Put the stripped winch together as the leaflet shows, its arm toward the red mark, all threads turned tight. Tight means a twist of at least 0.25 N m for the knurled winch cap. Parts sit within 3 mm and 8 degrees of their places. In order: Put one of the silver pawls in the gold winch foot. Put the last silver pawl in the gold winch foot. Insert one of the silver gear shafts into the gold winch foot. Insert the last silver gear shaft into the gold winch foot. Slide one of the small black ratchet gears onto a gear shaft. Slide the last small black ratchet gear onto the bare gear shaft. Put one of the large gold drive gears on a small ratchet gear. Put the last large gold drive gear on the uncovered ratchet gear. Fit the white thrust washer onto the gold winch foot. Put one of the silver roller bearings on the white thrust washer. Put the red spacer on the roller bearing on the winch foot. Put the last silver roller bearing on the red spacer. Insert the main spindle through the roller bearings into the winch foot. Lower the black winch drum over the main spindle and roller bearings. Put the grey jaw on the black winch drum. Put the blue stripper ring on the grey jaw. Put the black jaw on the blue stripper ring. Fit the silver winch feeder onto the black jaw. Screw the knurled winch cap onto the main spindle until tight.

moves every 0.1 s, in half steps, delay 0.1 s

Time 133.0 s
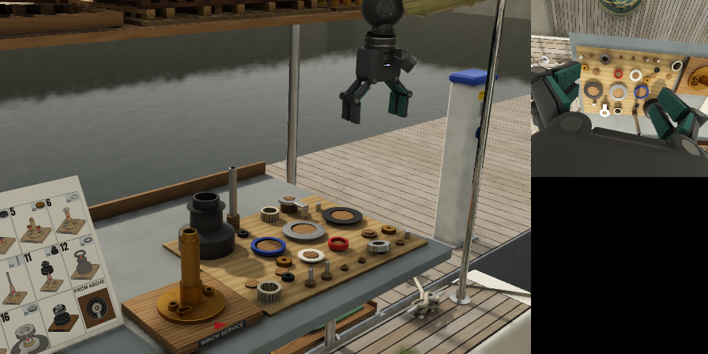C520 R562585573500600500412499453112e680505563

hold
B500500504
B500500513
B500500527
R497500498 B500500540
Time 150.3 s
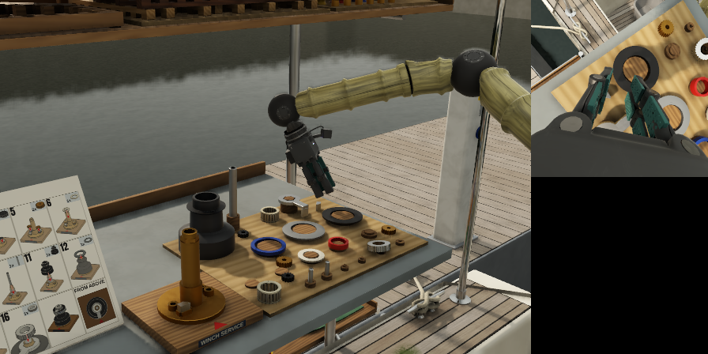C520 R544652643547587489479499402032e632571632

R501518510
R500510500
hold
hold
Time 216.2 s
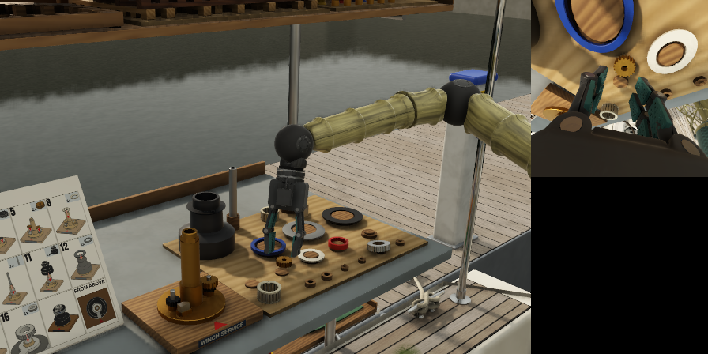C520 R514658564491594467596500473048e626591636

R501516498
R501524498
R501524498
R501520498e496518502
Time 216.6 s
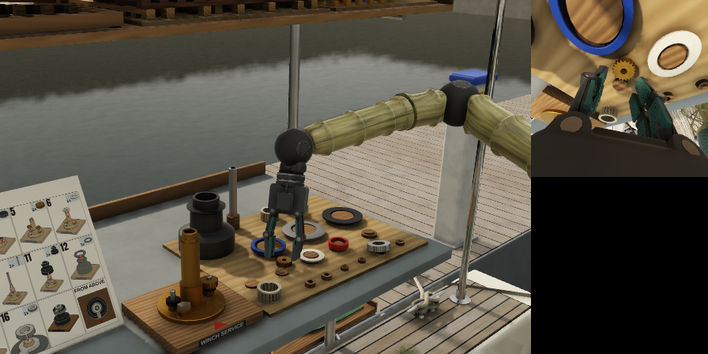C520 R514661563491594467596500473048e626592636

R500514500e500518504
R500508500e503504502
R500502500
hold
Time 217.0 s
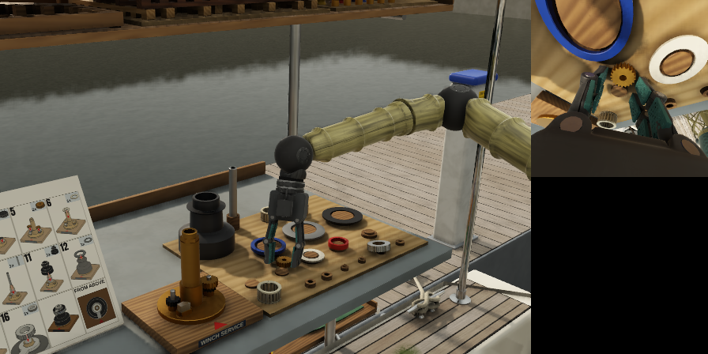C520 R515665563491594467596500473048e626594637

R500498500500500500485
hold
hold
hold
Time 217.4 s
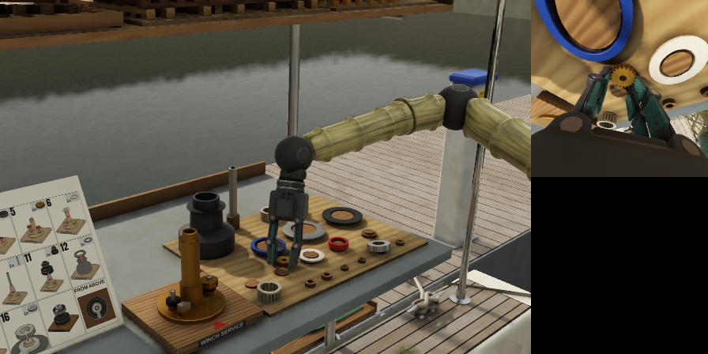C520 R515664563491594467596500473036e626594637

hold
R500500500500500500495
hold
hold
R498488499
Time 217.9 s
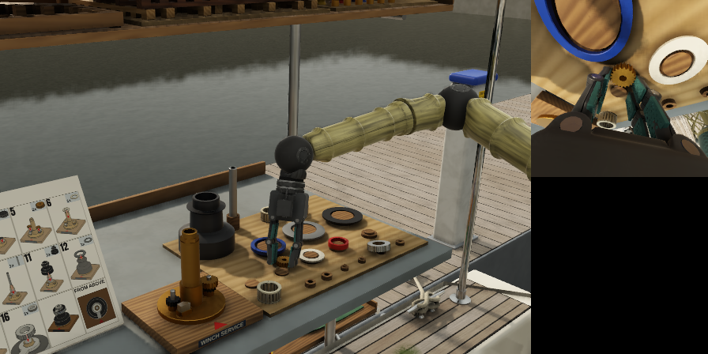C520 R515664563491594467596500473036e626594637

R495478497
R478474494
R459482490
R444494488e450504478
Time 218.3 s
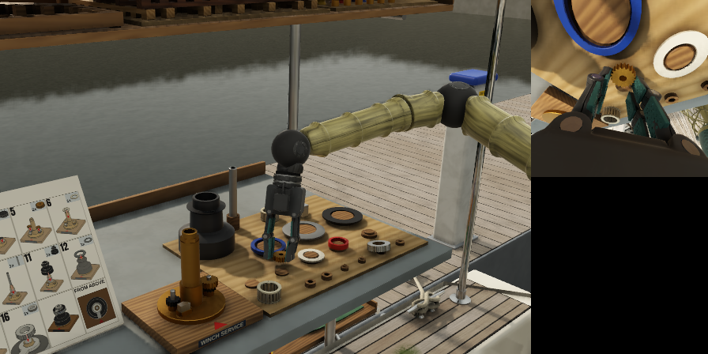C520 R511660563491594467596500473036e624592636

R441502486
R455510490
R474516494
R489518498
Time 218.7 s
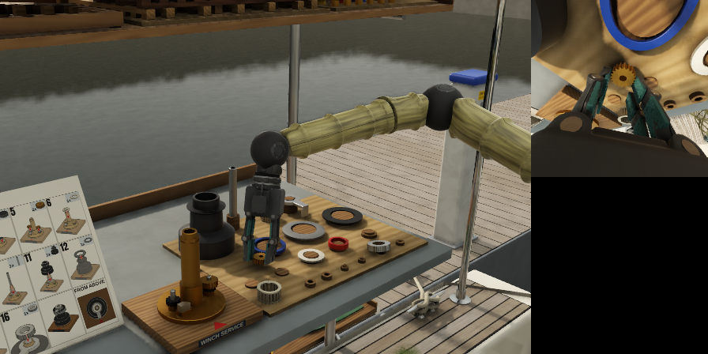C520 R501662561491594467596500473036e614593631

R497516498500500500511
hold
hold
hold
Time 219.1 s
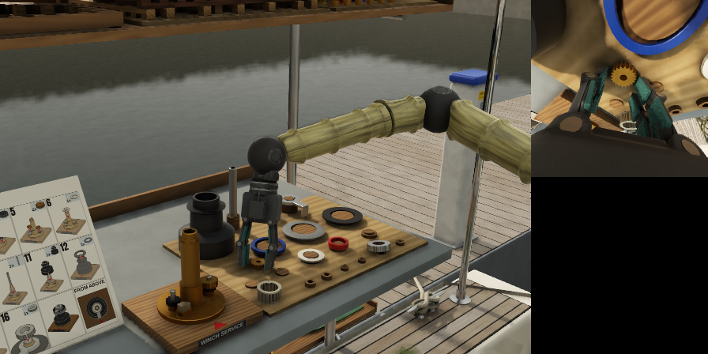C520 R500664560491594467596500473047e612594630

hold
R500500500
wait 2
R500486500
R500474500500502500500
